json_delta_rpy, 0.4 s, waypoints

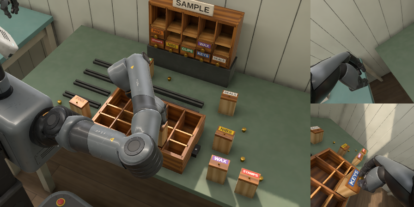R 353 -352 223, -1 -3 -100, 15 -99 3, 7, tips 17 36 123, 25 59 124, 6 59 124, -14 43 56. L 480 538 265, 0 0 -100, -97 -26 0, 20, tips 17 -29 124, 25 -65 125, 6 -65 124, -13 -40 66. Base. Camera -298 -806 1164, 56 39 -73, 57 -82 0

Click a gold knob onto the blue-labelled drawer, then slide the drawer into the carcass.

{"right": {"position": {"x": -0.8, "y": -0.6, "z": -34.7}, "rotation": {"roll": 0.0, "pitch": -0.5, "yaw": 0.1}, "grip": 0.00, "thumb": {"thumb_x": 3.9, "thumb_y": 29.1, "thumb_z": -13.0}, "index": {"index_x": -1.0, "index_y": -16.1, "index_z": -6.5}, "middle": {"middle_x": 0.0, "middle_y": -14.5, "middle_z": -7.5}, "ring": {"ring_x": 0.2, "ring_y": 0.1, "ring_z": 0.0}}, "left": {"position": {"x": -0.1, "y": 0.0, "z": 0.1}, "thumb": {"thumb_x": 0.1, "thumb_y": 0.7, "thumb_z": 0.0}, "index": {"index_x": 0.2, "index_y": -0.2, "index_z": 0.0}, "middle": {"middle_x": 0.0, "middle_y": -0.1, "middle_z": 0.0}, "ring": {"ring_x": -0.1, "ring_y": -0.3, "ring_z": 0.0}}}
